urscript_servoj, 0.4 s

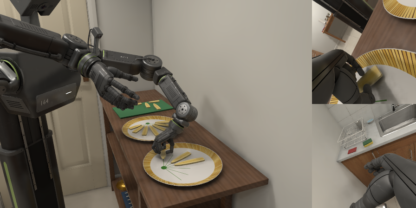R joints 141 41 -127 131 -126 69 10, 533 -127 1205, 73 53 -43, 47 -85 -25, 81, tips 13 -10 103, 18 89 104, 3 90 105, -11 90 102, -24 88 86. L joints 79 37 -110 74 128 -75 -136, 468 175 836, 8 -19 -98, 90 43 -1, 11, tips 14 -23 91, 15 -55 92, 5 -38 54, -9 -35 48, -18 -34 44. Torso joints 749. Base. Camera 851 -660 1379, -41 85 -33, 90 43 -3
servoj([2.4638, 0.7071, -2.2212, 2.2846, -2.1909, 1.2081, 0.1710]) # right
rq_move(0) # right
set_thumb([0.013, -0.010, 0.103]) # right
set_index([0.018, 0.089, 0.104]) # right
set_middle([0.003, 0.090, 0.105]) # right
set_ring([-0.011, 0.090, 0.102]) # right
set_little([-0.024, 0.088, 0.086]) # right
servoj([1.3765, 0.6525, -1.9140, 1.2851, 2.2367, -1.3138, -2.3652]) # left
rq_move(221) # left
set_thumb([0.014, -0.023, 0.091]) # left
set_index([0.015, -0.055, 0.092]) # left
set_middle([0.005, -0.038, 0.054]) # left
set_ring([-0.009, -0.035, 0.048]) # left
set_little([-0.018, -0.034, 0.044]) # left
set_torso([0.749])
set_base([0.000, 0.000, 0.0000])

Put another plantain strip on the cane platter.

servoj([2.4622, 0.7060, -2.2215, 2.2826, -2.1913, 1.2069, 0.1707]) # right
servoj([1.3529, 0.6371, -1.9172, 1.2536, 2.2357, -1.3019, -2.3850]) # left
rq_move(234) # left
set_thumb([0.014, -0.024, 0.089]) # left
set_index([0.015, -0.051, 0.090]) # left
set_base([0.000, 0.000, -0.0004])
